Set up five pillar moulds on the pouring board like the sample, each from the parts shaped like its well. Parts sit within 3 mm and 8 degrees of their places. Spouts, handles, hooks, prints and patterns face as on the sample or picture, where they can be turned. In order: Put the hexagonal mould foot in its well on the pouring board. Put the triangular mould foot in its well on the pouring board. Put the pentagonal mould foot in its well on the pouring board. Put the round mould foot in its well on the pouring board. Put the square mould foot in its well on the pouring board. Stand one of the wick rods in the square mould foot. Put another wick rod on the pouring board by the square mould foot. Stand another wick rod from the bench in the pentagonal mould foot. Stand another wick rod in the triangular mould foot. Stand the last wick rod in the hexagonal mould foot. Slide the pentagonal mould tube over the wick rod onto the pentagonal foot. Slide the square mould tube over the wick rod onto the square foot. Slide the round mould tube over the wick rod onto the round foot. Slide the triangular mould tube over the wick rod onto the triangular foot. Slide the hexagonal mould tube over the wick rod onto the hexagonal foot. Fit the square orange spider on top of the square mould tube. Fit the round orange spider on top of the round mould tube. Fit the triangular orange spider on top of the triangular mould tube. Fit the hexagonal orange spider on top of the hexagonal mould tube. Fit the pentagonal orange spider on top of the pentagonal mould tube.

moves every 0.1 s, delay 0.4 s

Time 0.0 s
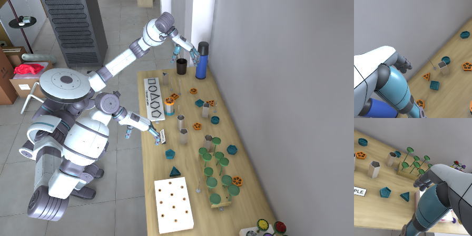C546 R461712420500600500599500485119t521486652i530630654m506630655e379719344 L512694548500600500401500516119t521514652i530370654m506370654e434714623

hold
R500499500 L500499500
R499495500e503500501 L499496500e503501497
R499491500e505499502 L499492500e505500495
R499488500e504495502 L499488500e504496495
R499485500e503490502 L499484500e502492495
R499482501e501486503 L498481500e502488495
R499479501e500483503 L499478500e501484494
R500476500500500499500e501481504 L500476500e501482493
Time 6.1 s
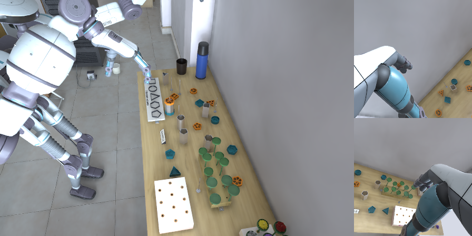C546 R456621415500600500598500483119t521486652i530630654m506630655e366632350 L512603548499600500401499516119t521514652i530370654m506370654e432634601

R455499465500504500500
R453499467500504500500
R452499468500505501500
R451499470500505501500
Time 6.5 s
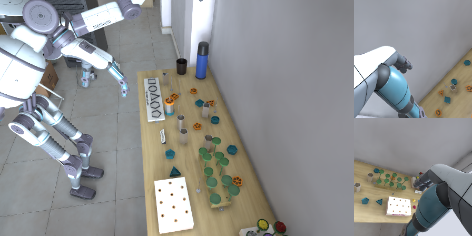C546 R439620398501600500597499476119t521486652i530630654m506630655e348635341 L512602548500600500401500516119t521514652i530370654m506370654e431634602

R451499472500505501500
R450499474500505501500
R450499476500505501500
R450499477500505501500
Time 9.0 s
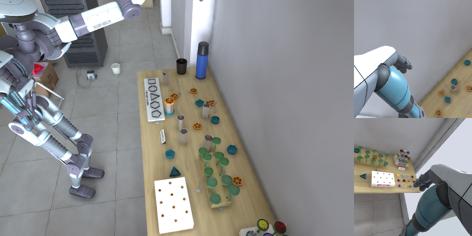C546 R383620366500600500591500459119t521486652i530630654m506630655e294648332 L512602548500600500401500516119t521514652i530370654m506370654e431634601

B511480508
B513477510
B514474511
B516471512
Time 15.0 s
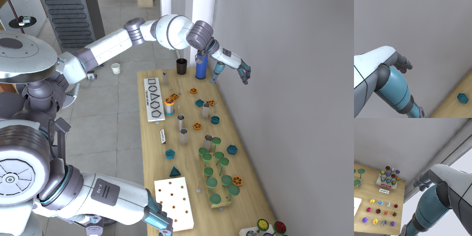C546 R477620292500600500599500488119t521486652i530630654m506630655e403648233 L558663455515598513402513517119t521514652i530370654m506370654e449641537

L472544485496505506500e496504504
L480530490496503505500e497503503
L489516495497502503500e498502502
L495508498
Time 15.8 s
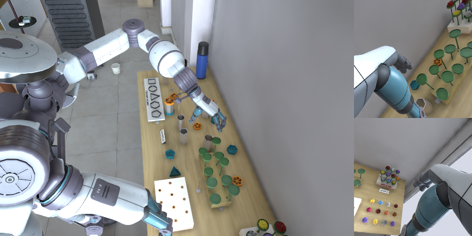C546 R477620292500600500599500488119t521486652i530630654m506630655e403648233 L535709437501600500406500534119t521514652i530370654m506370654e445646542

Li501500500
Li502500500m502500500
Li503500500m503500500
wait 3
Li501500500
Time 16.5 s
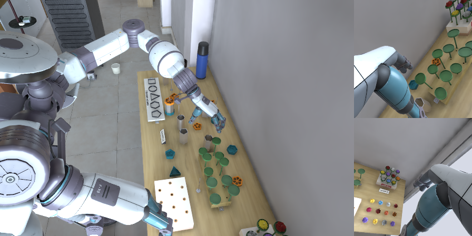C546 R477620292500600500599500488119t521486652i530630654m506630655e403648233 L535709436500600500406500535119t521514652i531371654m507370654e445646542

hold
L504499501500501500500t500497501i500506501m500503500
L511496502500503500500t500494501i500510501m500507500
L520501503500505500500t500491501i500511500m500510500
L529511505500507500500t500489501i500510500m500511500
L533521506500508500500t500489500i500510500m500511500e512511489
L535524506500508500500t500489500i500510500m500511500e513512487
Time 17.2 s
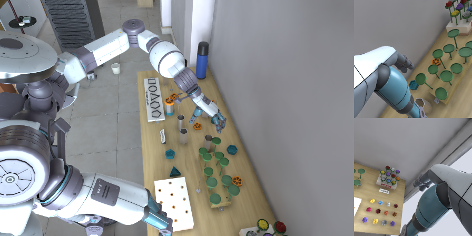C546 R477620292500600500599500488119t521486652i530630654m506630655e403648233 L536709437500600500407500536119t522512652i533375655m509372654e445646542

L534526506500508500500t500490500i500511500m500511500e514515486
L532527505500508500500t500490500i500505500m500511500e513517486
L531529505500508499500t500496500i500504500m500505500e514519485
L531527506500508499500t500497500m500504500
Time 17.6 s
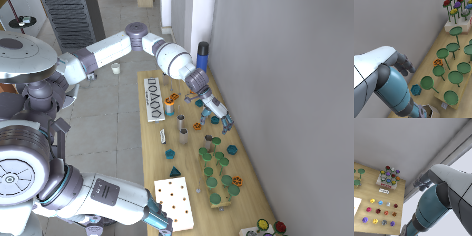C546 R477620292500600500599500488119t521486652i530630654m506630655e403648233 L548714439500600500411500545091t522499654i533389655m509385654e449649538

L529531506500507500500t500497500
L528531505500507499500t500496500i500502500m500503500
L525533504500506499500t499500500i500501500m500501500
L521536504500505499500t499500500e511523481
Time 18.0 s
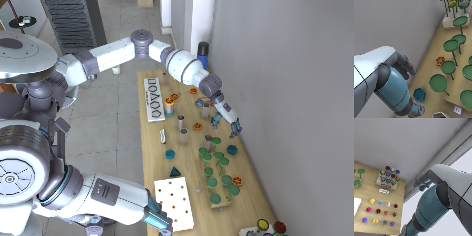C546 R477620292500600500599500488119t521486652i530630654m506630655e403648233 L562726441499600500417499556072t522489653i533397655m509396654e455655532

L518537503500504499500e509521482
L513538502500503499500t500499500
L508537502501502499500
L504529501
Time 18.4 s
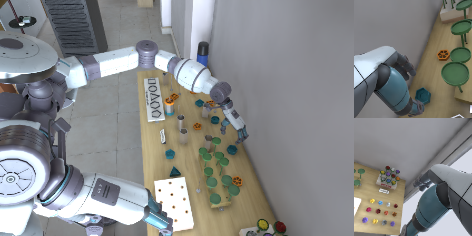C546 R477620292500600500599500488119t521486652i530630654m506630655e403648233 L573740443499600500423499564068t521487653i533398655m509399655e461666524

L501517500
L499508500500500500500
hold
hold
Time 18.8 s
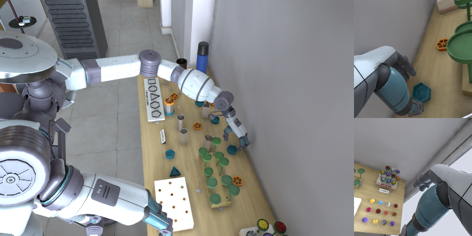C546 R477620292500600500599500488119t521486652i530630654m506630655e403648233 L578755444499600500426499567067t521486653i533398655m509398655e464676517

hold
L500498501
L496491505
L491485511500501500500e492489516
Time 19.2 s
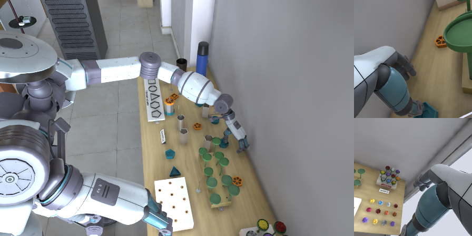C546 R477620292500600500599500488119t521486652i530630654m506630655e403648233 L578758444499600500426499567067t521486653i533398655m509398655e464678516

L481490521e485491526
L474500528500502500500e478497532
L478511524e481504524
L487516515499501500500e489508512
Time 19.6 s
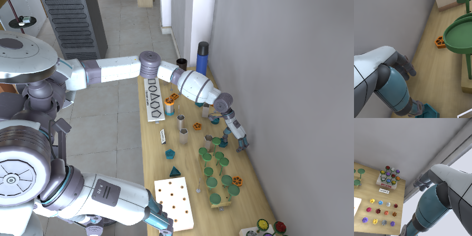C546 R478620292500600500599500488119t521486652i530630654m506630655e403648233 L577756445500600500426499567067t521486653i533398655m509398655e463678517

L495513505
L499506500
hold
hold
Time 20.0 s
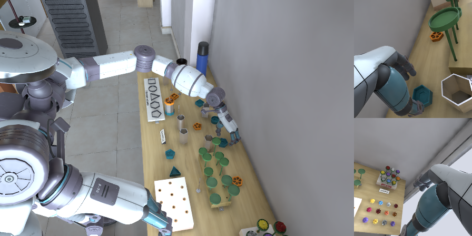C546 R477620292500600500599500488119t521486652i530630654m506630655e403648233 L568757455500600500427500569067t521486653i533398655m509398655e456676528

L499502501
L499505502500501500500
L499507501
L500508500
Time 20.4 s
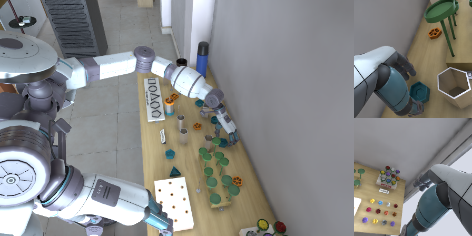C546 R477620291500600500599500488119t521486652i530630654m506630655e403648233 L568759455500600500428500569067t521486653i533398655m509398655e454677529

L500510500
L500510500
L500506500
hold
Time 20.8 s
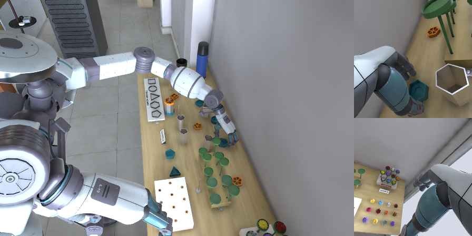C546 R477620292500600500599500488119t521486652i530630654m506630655e403648233 L567761456500600500428500570067t521486653i533398655m509398655e454679529

hold
hold
L499501500t500497500i500503500m500503500
L499502501t500496500i500505500m500505500
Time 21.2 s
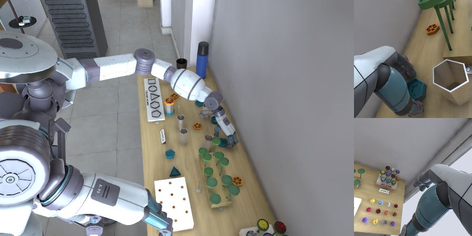C546 R477620292500600500599500488119t521486652i530630654m506630655e403648233 L567764456500600500428500570067t521486653i533398655m509398655e454681528

Lt500495500
Lt500496500i500505500m501505500
Lt500496500i500505500m501505500
Lt500496500i500505500m500505500
Lt500496500i500505500m500505500
L500498500t500496500i500505500m500505500
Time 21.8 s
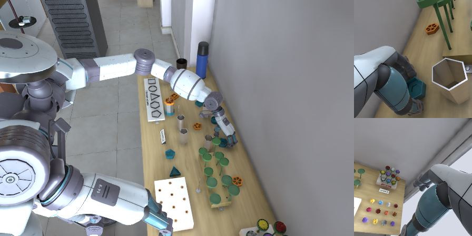C546 R477620292500600500599500488119t521486652i530630654m506630655e403648233 L567765456500600500428500570060t521483654i533402655m509403655e454681529

L500491500t500500499i500505500m500505500
L500481500t500496499i500501499m500501499
L500468500t501490498i500502499m500502498e500481506
L499458500t501484498i500504499m500504498e500476507
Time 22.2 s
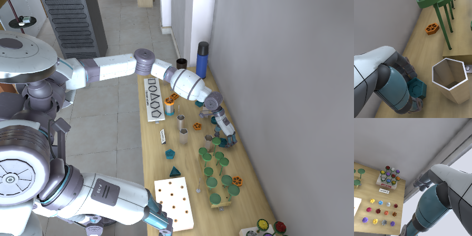C546 R477620292500600500599500488119t521486652i530630654m506630655e403648233 L567765456500600500428500570050t521478654i533408655m509408655e454681529

L496450503500499500500t501485498i499506499e496473511
L491450507500497501500i499507499m499507499e490473516
L480456515500495501500e482475524
L470466523500493501500e471478532
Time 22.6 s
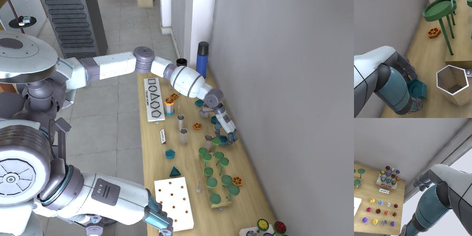C546 R477620292500600500599500488119t521486652i530630654m506630655e403648233 L567757456500600500428500570048t521478653i534410654m509410654e454677530

L463476530500491500500e463482536
L459484532500489500500e459486536
L457492533500489501500e457490534
L457496532499489501500e455493532
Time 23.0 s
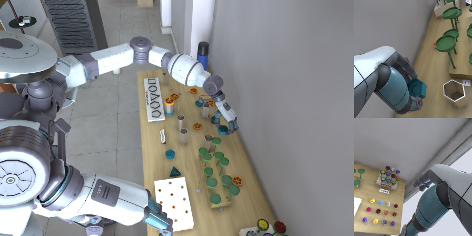C546 R477620291500600500599500488119t521486652i530630654m506630655e403648233 L563737459500600500425500567046t522476653i533410654m509410654e450666537

L458496533499489501500
L457497533500489501500
L457496533500489501500
L457497533500489501500
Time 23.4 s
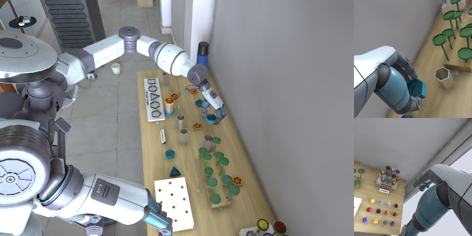C546 R477620292500600500599500488119t521486652i530630654m506630655e403648233 L546730472500600501416500555046t522476653i533410654m509410654e433659552

L457497533500489501500
L457497533500489501500e449496517
L458497533500489500500e447495515
L458496533501489500500
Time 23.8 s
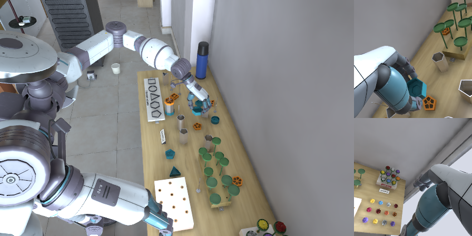C546 R477620292500600500599500488119t521486652i530630654m506630655e403648233 L528728486500600500408500540046t522476653i533410654m509410654e412658564

L457497533501489501500
L457496533500489501500
L457497533500489501500
L457497533500489501500
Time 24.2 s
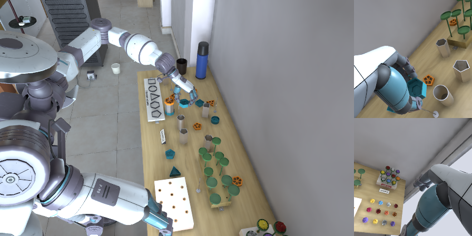C546 R477620292500600500599500488119t521486652i530630654m506630655e403648233 L510727500501600500403501524046t522476653i533410654m509410654e390657572

L458499533500489501500
L458503532500489501500
L460511531500489501500
L463521528500490500500
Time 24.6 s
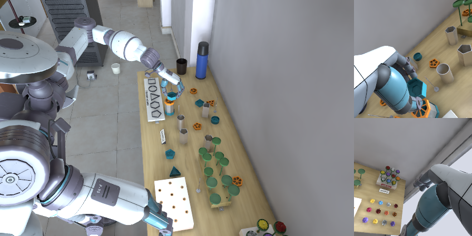C546 R477620292500600500599500488119t521486652i530630654m506630655e403648233 L491725514500600500400500508046t522476653i533410654m509410654e366657574

L473535521500493500500
L484546513501496501500e490503499
L494550506
L499547502
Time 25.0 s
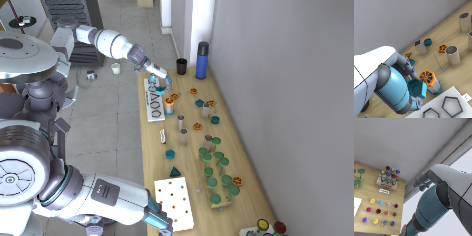C546 R477620292500600500599500488119t521486652i530630654m506630655e403648233 L474727527500600500400500492046t522476653i533410654m509410654e342657573

L500539500500500500500
L500527499
L500514499
hold
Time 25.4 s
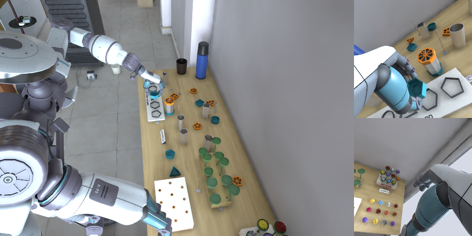C546 R477620292500600500599500488119t521486652i530630654m506630655e403648233 L465744534500600500401500485046t522476653i533410654m509410654e336657571

hold
L500499500
hold
hold
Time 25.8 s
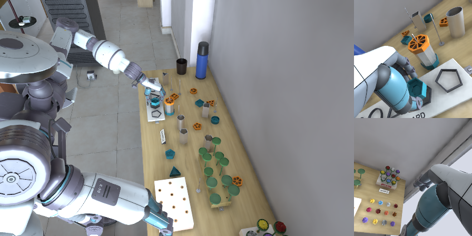C546 R477620292500600500599500488119t521486652i530630654m506630655e403648233 L465756534500600500401500484046t522476653i533410654m509410654e341658572

L498503500500501500500t499487498m500507498
L497505501501502499500
L497507501
L499508500
L500508500
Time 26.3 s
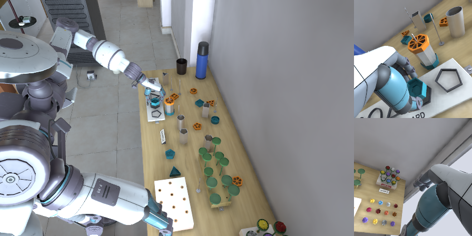C546 R477620292500600500599500488119t521486652i530630654m506630655e403648233 L465756534500600500401500485046t522476653i533410654m509410654e341658572

L501506500
L500505500
L500504500
Lt502487498
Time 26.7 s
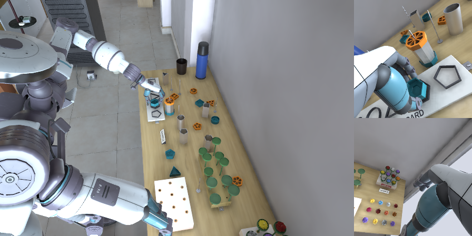C546 R477620292500600500599500488119t521486652i530630654m506630655e403648233 L464759534501600501401501486046t520476653i533410654m509410654e341658572

hold
hold
L500501500
Lt500490499i500505500m500505499
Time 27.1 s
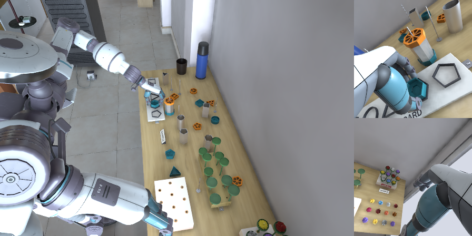C546 R477620292500600500599500488119t521486652i530630654m506630655e403648233 L464761534501600501401501486046t520476653i533410654m509410654e342658573

L500502500t500497500i500502500m500502500
Lt500501500i500499500m500499500
hold
Li500499500m500499500
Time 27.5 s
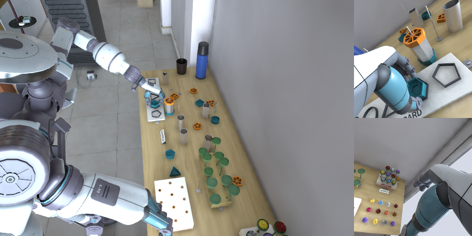C546 R477620292500600500599500488119t521486652i530630654m506630655e403648233 L464762534501600501401501486046t521477653i533410654m509410654e342658573

L500501500t500501500i500499500m500499500
L500499500i500499500m500499500
L500489500t500505500i500495500m500494500
L500477500i500494500m500494500
L500463500t500503500
